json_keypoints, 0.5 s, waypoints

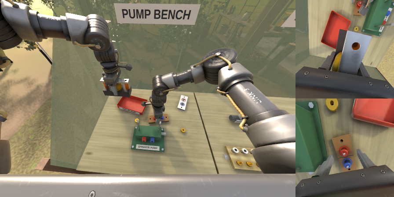R 474 -60 44, 0 0 -100, 99 11 0, 74. L 528 171 257, 0 0 -100, -100 9 0, 56. Base. Head 0 50. Camera 128 0 650, 64 0 -77, 0 -100 0
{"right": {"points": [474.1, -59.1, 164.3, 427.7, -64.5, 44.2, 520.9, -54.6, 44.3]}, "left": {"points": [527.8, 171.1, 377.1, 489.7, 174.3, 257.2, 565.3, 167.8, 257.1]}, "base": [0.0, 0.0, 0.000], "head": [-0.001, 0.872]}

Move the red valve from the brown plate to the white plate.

{"right": {"points": [473.4, -51.9, 176.1, 442.8, -55.7, 56.1, 504.2, -49.2, 56.1]}, "left": {"points": [527.3, 170.9, 378.9, 494.3, 173.6, 258.9, 559.8, 168.0, 258.8]}, "base": [0.2, 0.0, 0.000]}
